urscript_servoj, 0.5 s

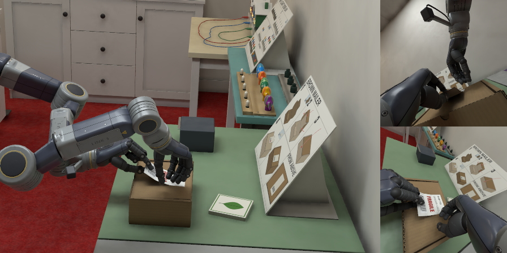R joints 18 74 -40 46 66 -81 -31, 670 -138 112, -7 6 -100, 68 74 -1, 13, tips 15 33 125, 21 61 125, 4 61 125, -12 61 122, -28 63 109. L joints -1 64 -97 76 -32 -85 109, 619 -76 106, 87 -2 -50, -50 -11 -86, 0, tips 15 -41 123, 17 -51 125, 6 -45 62, -10 -42 56, -22 -42 51. Torso joints 479. Base. Camera 727 -1570 841, 0 93 -38, 100 2 5
servoj([0.3161, 1.2975, -0.7059, 0.8045, 1.1481, -1.4222, -0.5489]) # right
rq_move(220) # right
set_thumb([0.015, 0.033, 0.125]) # right
set_index([0.021, 0.061, 0.125]) # right
set_middle([0.004, 0.061, 0.125]) # right
set_ring([-0.012, 0.061, 0.122]) # right
set_little([-0.028, 0.063, 0.109]) # right
servoj([-0.0151, 1.1127, -1.6931, 1.3182, -0.5654, -1.4877, 1.9062]) # left
rq_move(255) # left
set_thumb([0.015, -0.041, 0.123]) # left
set_index([0.017, -0.051, 0.125]) # left
set_middle([0.006, -0.045, 0.062]) # left
set_ring([-0.010, -0.042, 0.056]) # left
set_little([-0.022, -0.042, 0.051]) # left
set_torso([0.479])
set_base([0.000, 0.000, 0.0000])

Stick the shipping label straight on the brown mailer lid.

servoj([0.1973, 1.2921, -0.7520, 0.7461, 1.1300, -1.3172, -0.4965]) # right
servoj([-0.0205, 1.0962, -1.7003, 1.2980, -0.5784, -1.4839, 1.9243]) # left
set_thumb([0.016, -0.048, 0.120]) # left
set_index([0.018, -0.043, 0.121]) # left
set_middle([0.006, -0.045, 0.063]) # left
set_little([-0.021, -0.041, 0.051]) # left
set_torso([0.481])
set_base([0.000, 0.000, -0.0001])
